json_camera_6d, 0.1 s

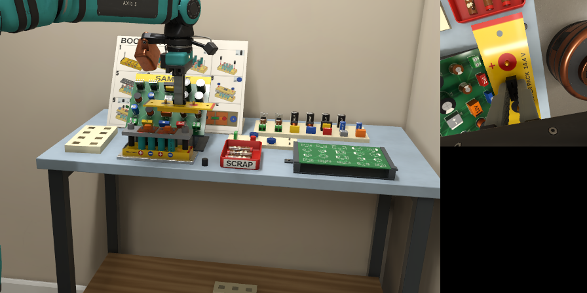R -103 -122 1307, -2 95 31, -13 31 -94, 13. Camera 1312, 3 -95 -32
{"arm": {"position": [-0.103, -0.122, 1.307], "rotation": [0.992, 0.062, -0.113, -0.127, 0.309, -0.942], "gripper": 0.013}}

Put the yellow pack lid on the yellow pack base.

{"arm": {"position": [-0.152, -0.118, 1.316], "rotation": [0.992, 0.068, -0.111, -0.126, 0.310, -0.942], "gripper": 0.000}}
